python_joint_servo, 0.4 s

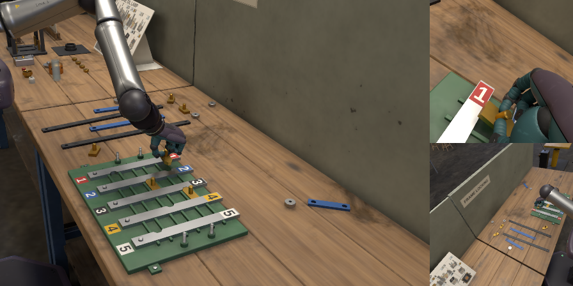R joints 15 75 -52 89 109 74 -112, 492 -306 51, 1 18 -98, 100 9 3, 2, tips 18 34 106, 18 57 108, 6 45 63, -10 42 56, -22 42 51. Torso joints 769. Base. Camera -24 -1387 702, 47 76 -45, 86 -51 5
arm.servo_j([0.257, 1.300, -0.900, 1.559, 1.901, 1.283, -1.957])
arm.gripper.move(0.002)
arm.move_thumb(0.018, 0.034, 0.106)
arm.move_index(0.018, 0.057, 0.108)
arm.move_middle(0.006, 0.045, 0.063)
arm.move_ring(-0.010, 0.042, 0.056)
arm.move_little(-0.022, 0.042, 0.051)
torso.move(0.769)
base.move(0.000, 0.000, 0.000)

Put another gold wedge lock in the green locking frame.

arm.servo_j([0.291, 1.319, -0.896, 1.528, 1.875, 1.320, -1.977])
arm.gripper.move(0.000)
arm.move_thumb(0.019, 0.038, 0.104)
arm.move_index(0.020, 0.051, 0.105)
arm.move_little(-0.021, 0.041, 0.051)
